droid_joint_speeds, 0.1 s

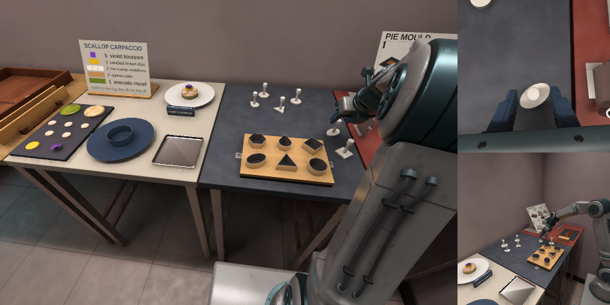R joints 6 14 -18 104 30 39 -48, 598 -154 66, 51 5 -86, 10 -100 0, 40. Torso joints 354. Base. Camera 4 160 486, 68 8 -72, 12 -99 0

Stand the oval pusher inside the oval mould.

[0.01, 0.09, 0.03, -0.01, 0.06, -0.07, -0.04, 0.63, 0.000, 0.000, 0.000, 0.00]
